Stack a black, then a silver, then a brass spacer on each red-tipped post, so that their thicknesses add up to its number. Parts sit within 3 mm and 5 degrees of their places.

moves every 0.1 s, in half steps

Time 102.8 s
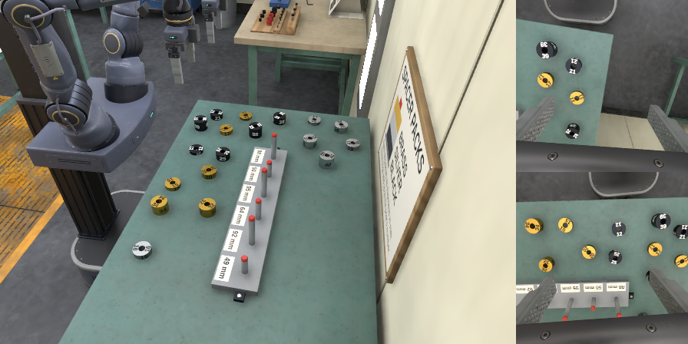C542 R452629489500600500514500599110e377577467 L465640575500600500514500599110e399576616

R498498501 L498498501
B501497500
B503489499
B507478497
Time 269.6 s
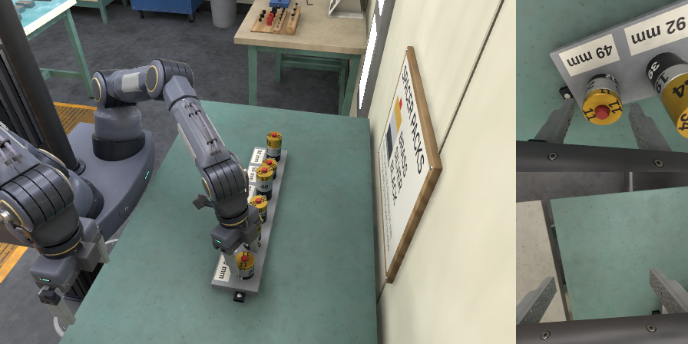C542 R424658347500600500519500598110e363576389 L492693385516598488560500580064e447619460

L498480504
L498458504
L494426506500498500500
L488410512500494500500
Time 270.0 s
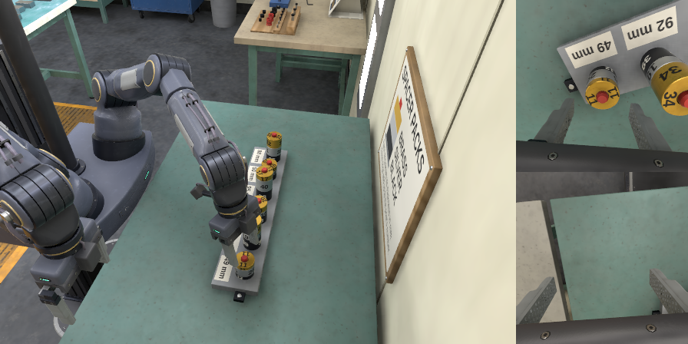C542 R424658347500600500519500598110e363576390 L492683385516598488559500581064e446616461

L472408528501486502500e486450527
L455416542501478502500
L444436554501470502500
L437456558501466502500
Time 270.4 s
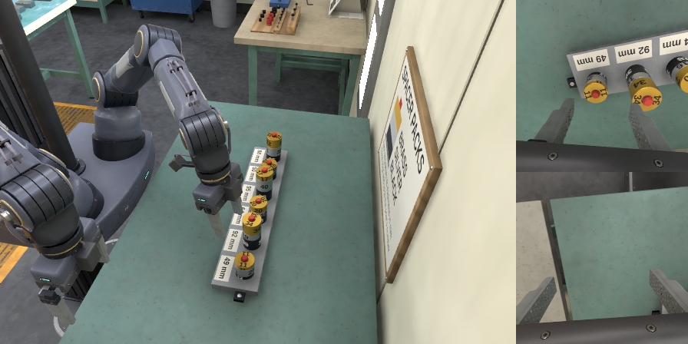C542 R424658347500600500519500598110e363576389 L483668394518598491545500589064e442603469

L438472560502464503500
L437478558502464503500
L444486551502470503500
L455490542501478502500
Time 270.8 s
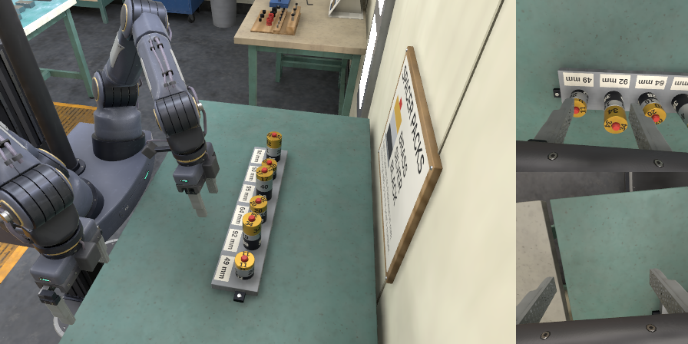C542 R424658347500600500519500598110e363576389 L471664404517598496523500597064e434591478

L474494527
L490496511
hold
hold
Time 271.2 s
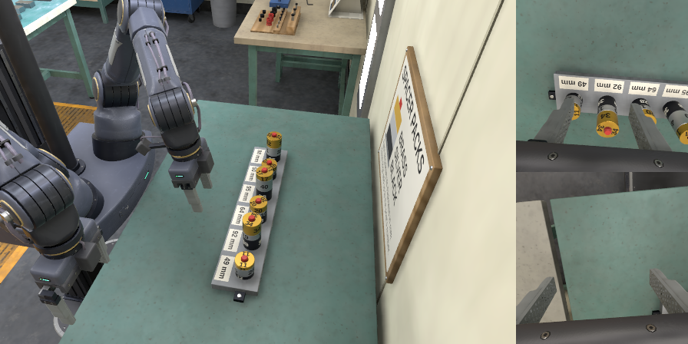C542 R424658347500600500519500598110e363576389 L469663406517598497520500598064e432588480

hold
hold
hold
hold
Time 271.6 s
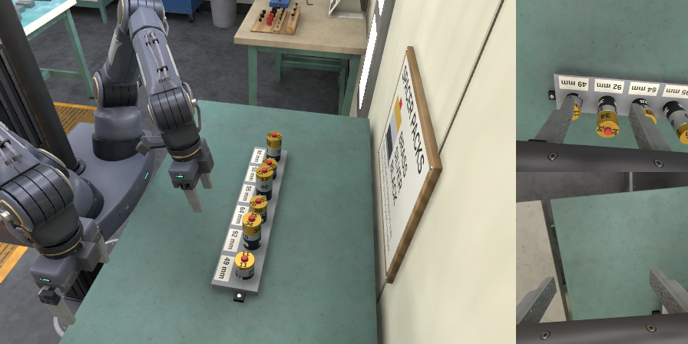C542 R424658347500600500519500598110e363576389 L469663406517598497520500598064e432588480

hold
hold
hold
hold
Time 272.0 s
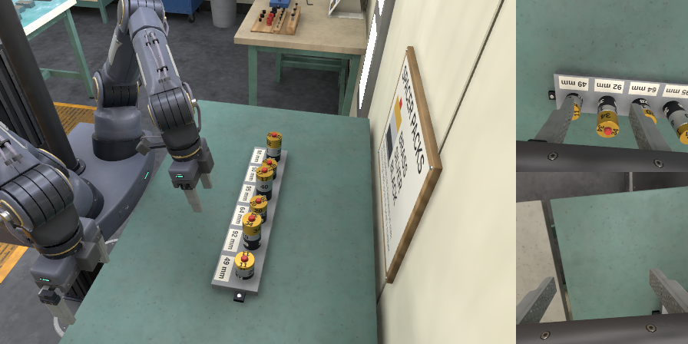C542 R424658347500600500519500598110e363576389 L469663406517598497520500598064e432588480

done
